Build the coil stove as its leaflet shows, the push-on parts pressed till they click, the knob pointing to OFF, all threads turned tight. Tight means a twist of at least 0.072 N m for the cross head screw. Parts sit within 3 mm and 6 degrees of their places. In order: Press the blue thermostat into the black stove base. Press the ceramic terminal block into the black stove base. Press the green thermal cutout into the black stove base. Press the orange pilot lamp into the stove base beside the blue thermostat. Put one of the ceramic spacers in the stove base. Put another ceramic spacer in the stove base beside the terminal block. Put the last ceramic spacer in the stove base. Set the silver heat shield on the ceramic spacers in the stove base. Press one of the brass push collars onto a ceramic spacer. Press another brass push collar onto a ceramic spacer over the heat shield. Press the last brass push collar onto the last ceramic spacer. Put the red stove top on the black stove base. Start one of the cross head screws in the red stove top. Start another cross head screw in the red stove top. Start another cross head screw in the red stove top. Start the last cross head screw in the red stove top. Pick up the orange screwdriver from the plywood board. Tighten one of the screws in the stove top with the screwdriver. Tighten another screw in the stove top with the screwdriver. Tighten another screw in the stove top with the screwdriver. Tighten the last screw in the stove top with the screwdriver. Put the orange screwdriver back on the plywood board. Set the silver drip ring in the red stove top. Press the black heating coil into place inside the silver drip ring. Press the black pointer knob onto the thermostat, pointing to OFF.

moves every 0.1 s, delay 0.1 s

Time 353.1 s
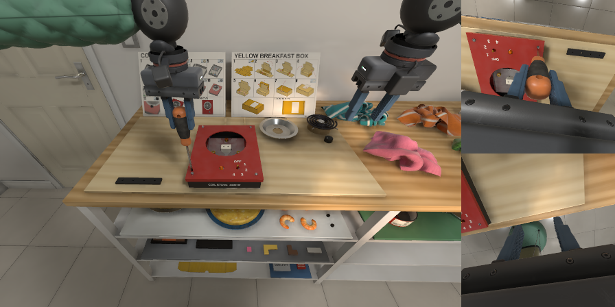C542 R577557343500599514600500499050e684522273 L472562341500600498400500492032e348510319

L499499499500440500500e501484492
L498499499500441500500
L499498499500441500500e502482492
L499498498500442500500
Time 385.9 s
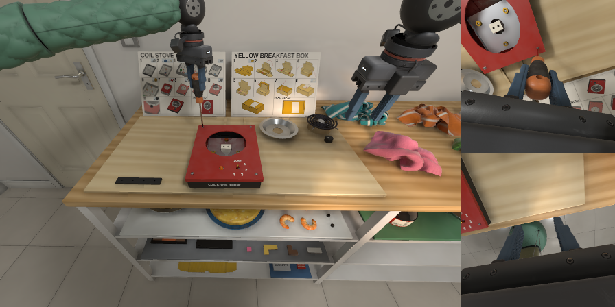C542 R577557343500599514600500499050e684521272 L472563403499600498413500550032e365520337

L499497498500443500500e503491499
L499498499501441500500
L499499499500441500500e503491499
L499499499500442500500
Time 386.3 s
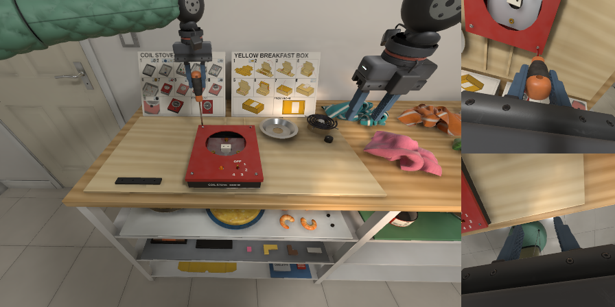C542 R577557343500599514600500499050e684521272 L472562403501600498404500472032e365515336

L499498499500442500500e504488498
L499499498500442500500
L498500498500458500500
L498505499500486500500e504501503
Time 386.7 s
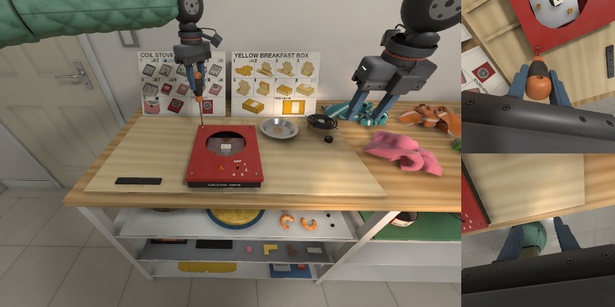C542 R577557343500599514600500499050e684521272 L472562403502600499455500411032e365511334

L499507500500514500500e504507506
L499503499500537500500e504512508
L499501499500550500500
L499501499500554500500e504516509
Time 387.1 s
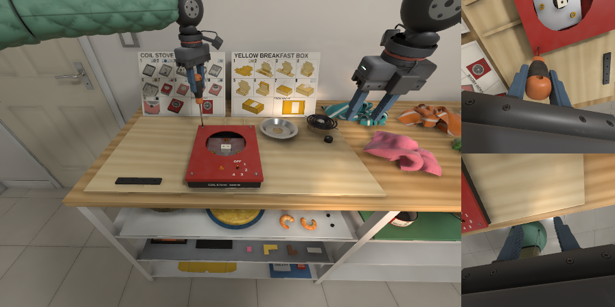C542 R577557343500599514600500499050e684522273 L472564403502600499432500427032e365514335

L499501499500554500500
L499501499500554500500e504514508
L498501499500554500500
L498501499500554500500e504513507
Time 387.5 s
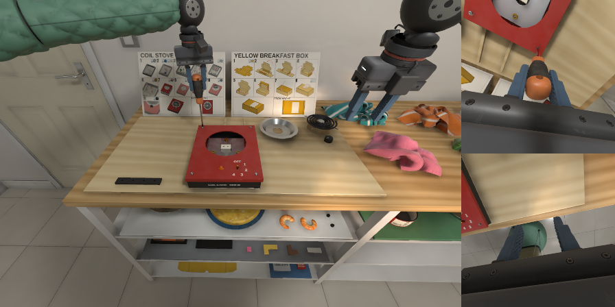C542 R577557343500599514600500499050e684521272 L472564403500600498400500495032e365519337

L498501499500541500500
L498501498500521500500
hold
hold
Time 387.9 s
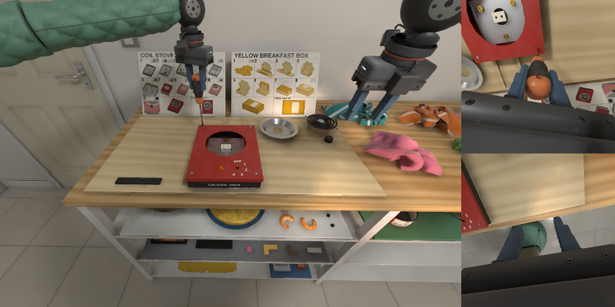C542 R577557343500599514600500499050e684521272 L472564403500600498408501539032e365521337

L499501499500501501500
L499501499500495501500
L499500499500489501500
L498500499500491500500
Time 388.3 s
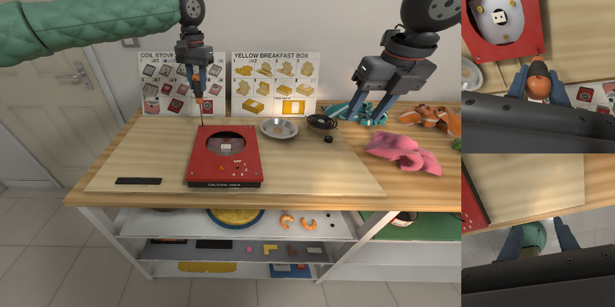C542 R577557343500599514600500499050e684521273 L472564403500600498406500535032e365520338

L498499499
L498494499
L499490498e507495503
L499491498
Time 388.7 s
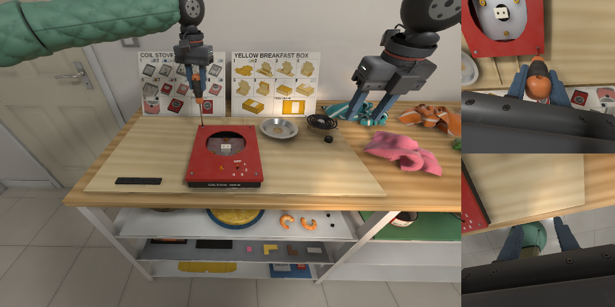C542 R577557343500599514600500499050e684521272 L472563403500600498404501529032e365519337

hold
hold
hold
L499491499
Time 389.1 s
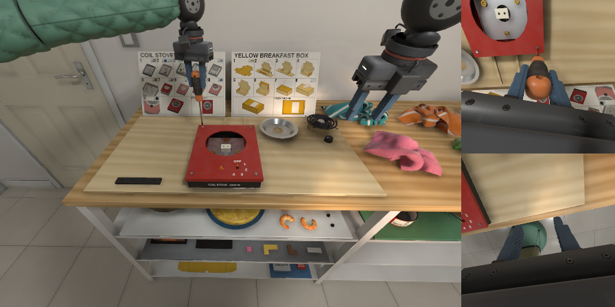C542 R577557343500599514600500499050e684521272 L472562403500600498404500529032e365518337

L500483499500498500500
L505479499500492500500
L509483498500484500500
L511489498500472500500e514489505
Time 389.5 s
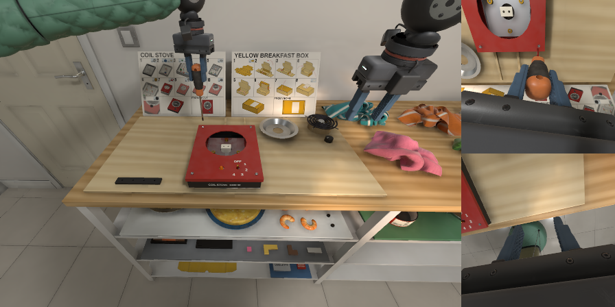C542 R577557343500599514600500499050e684522272 L474555403500600498402500518032e368515337

L510494499500461500500e512487503
L511496499500452500500e514487504
L513497499500447500500e514488504
L514497499500445500500e516487504
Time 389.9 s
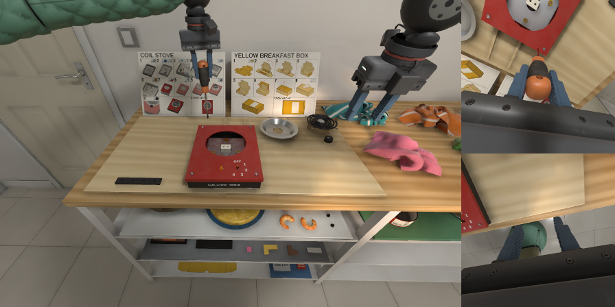C542 R577557343500599514600500499050e684521272 L480554403501600498411500454032e371509337

L516498499500445500500e518486505
L517497498500445500500e520485505
L517498499500444500500e520484504
L517498499500445500500e521484503
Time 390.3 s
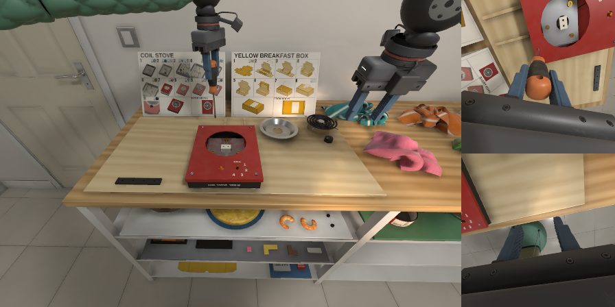C542 R577557343500599514600500499050e684521272 L487554403502600499470500404032e377501337

L517497499500444500500e522483503
L517497499501444500500e523483503
L516498499500444500500e524482502
L516498499500445500500e525482502
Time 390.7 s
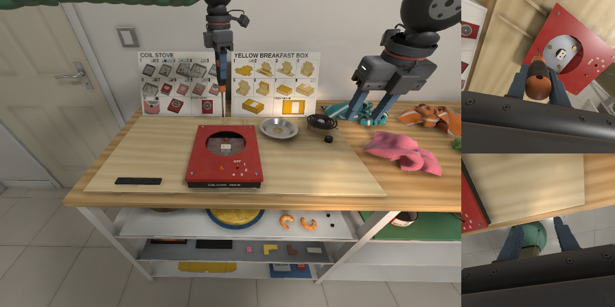C542 R577557343500599514600500499050e684521272 L494553403501600501550500413032e385492337

L516497499500445500500e526482501
L517498498500444500500e528481501
L516498498500444500500e529481500
L516497499501445500500e531480499
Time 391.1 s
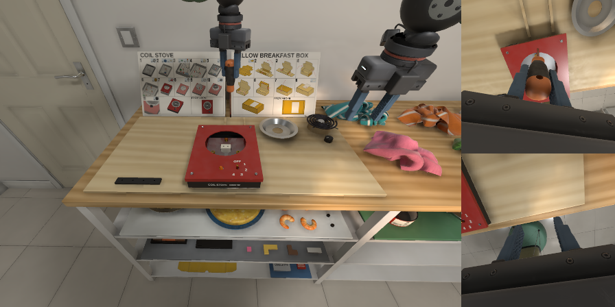C542 R577557343500599514600500499050e684521272 L502553403500600501597500476032e395483335

L516497499501445500500e532481498
L516497498500445500500e534480497
L516498498500445500500e535481497
L517498499501445500500e536481496
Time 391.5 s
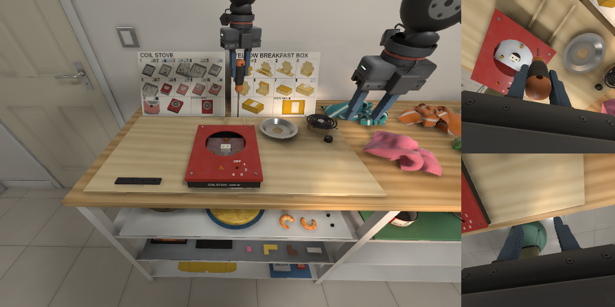C542 R576557343500599514600500499050e683521273 L509553403498600501585501553032e407472332

L516498499501445500500
L515498498500449499500e525498505
L514497498500453499500e514512513
L510499499500461500500e512512512
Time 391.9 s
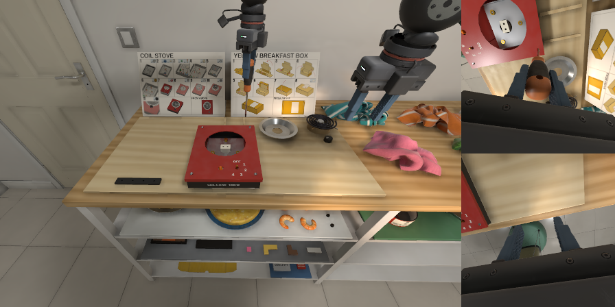C542 R576557343500599514600500499050e683521273 L516553403498600500526500596032e415469331

L507499499500469500500
L506497498501478500500
L505496498501485500500
L502498498500493500500
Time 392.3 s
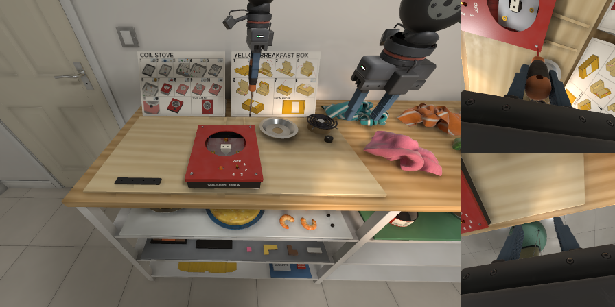C542 R576557343500599514600500499050e683521273 L519552403498600500492500600032e419467330

L499499499
hold
hold
L499504498
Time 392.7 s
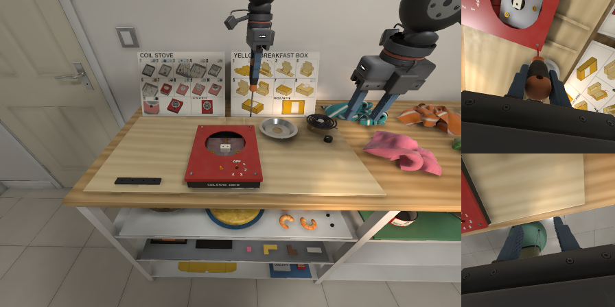C542 R576557343500599514600500499050e683521273 L519553403498600499490500599032e419467330

L499510497
L499516497e507509509
L499518498500499500500e508509510
L499515498e507510510
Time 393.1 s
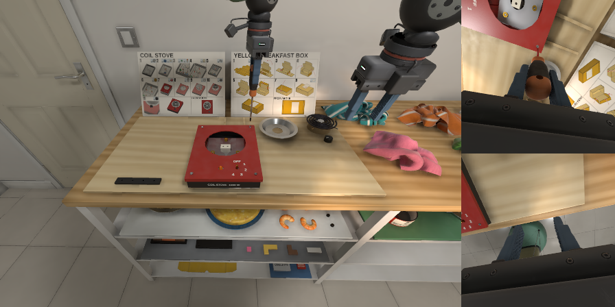C542 R576557343500599514600500499050e683521273 L519559403498600499489500599032e420469332

L499511498e506510509
L499507499e506509508
L499505499e506508508
Le505507507
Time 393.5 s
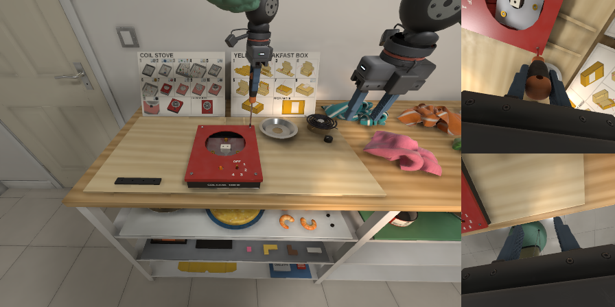C542 R576557343500599514600500499050e683521273 L519563403498600499489501599032e420470333

L498502499
L498502499
hold
hold
hold
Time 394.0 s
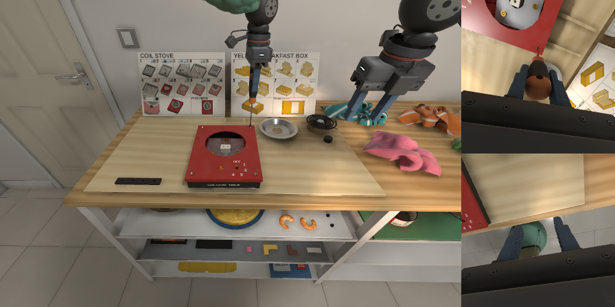C542 R576557343500599514600500499050e683521273 L519563403498600499489500599032e420470333

L498502499500524500500e498516512
L498502499500547500500
L498502499500557500500e487530520
L498501499500558500500
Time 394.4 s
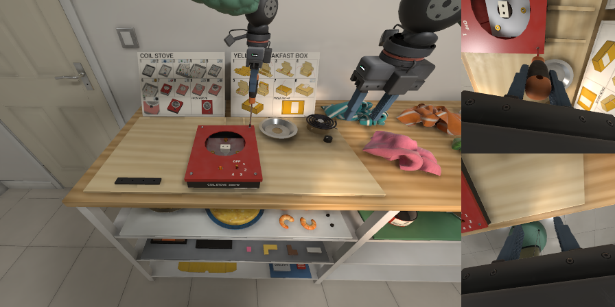C542 R576557343500599514600500499050e683521273 L519563403498600500541500591032e415476337

L498501498500558500500e490529518
L498501498500558500500
L498501498500558500500e493529516
L498501499500558500500
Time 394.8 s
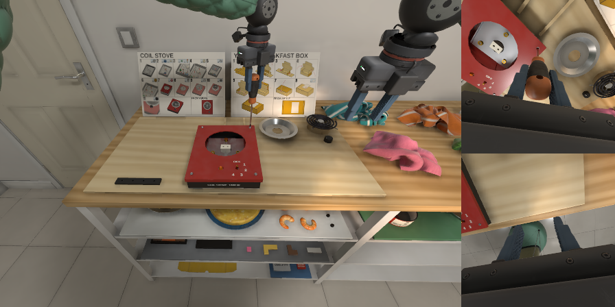C542 R576557343500599514600500499050e683521273 L519563402499600502595500531032e408486342

L498501499500558500500e496528515
L498501499500559500500
L499501499500558501500e499527514
L498501499500558501500e500526513
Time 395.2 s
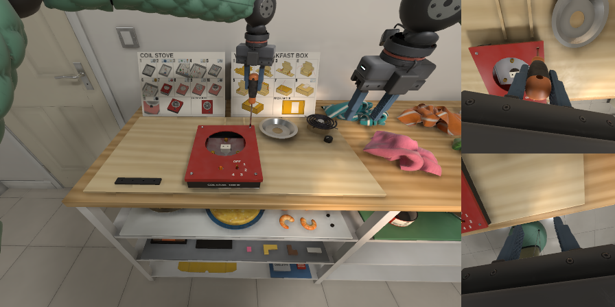C542 R576557343500599514600500499050e683521273 L519563402501600502586500450032e404496347

L498501499500558500500e501524512
L498501499500558500500
L498501499500559501500e503525512
L498501500500558501500
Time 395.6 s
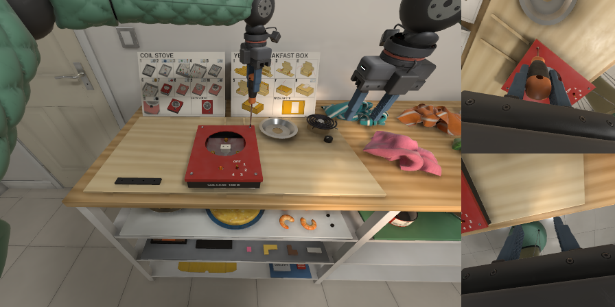C542 R576557343500599514600500499050e683521273 L519564402502600500520500402032e402505350

L499501500500557500500e505522510
L499501499501559500500
L499501499501559500500e504520508
L498501499501558500500
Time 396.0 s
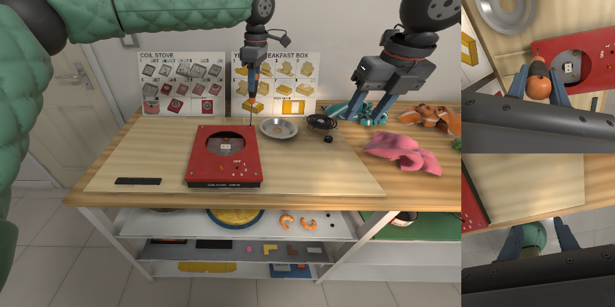C542 R576557343500599514600500499050e683521273 L519563402502600499442500419032e402512353

L499501499501559500500e506519508
L499501499501558500500
L499501499500557500500e507517507
L499501499500558500500
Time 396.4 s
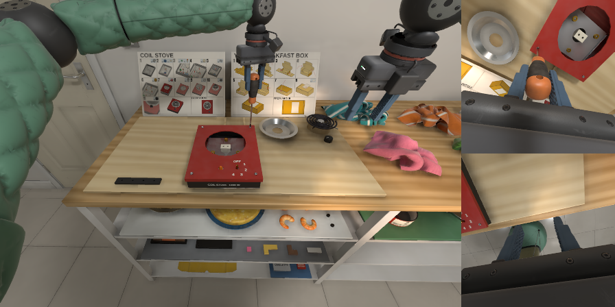C542 R576557343500599514600500499050e683521273 L519563403500600498401500490032e402518355

L499501499500558500500e507515506
L499501499500554500500
L499501499500534500500
L499501499500513500500
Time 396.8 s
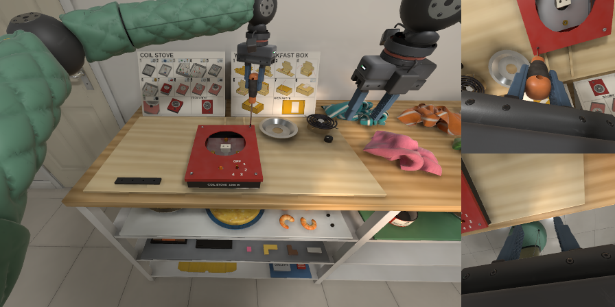C542 R576557343500599514600500499050e683521273 L519563403499600498418500557032e403523356

hold
hold
L498496499501496500500
L498492499501489500500e504495500
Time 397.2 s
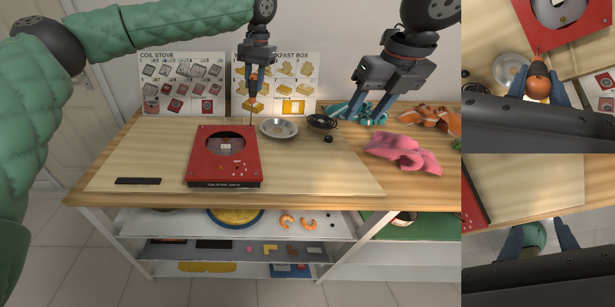C542 R576557343500599514600500499050e683521273 L519563403499600498418501557032e403523356

L498492499500471500500e505490499
L499494498500453500500e506489499
L499497498500443500500e503491498
L499497498501441500500
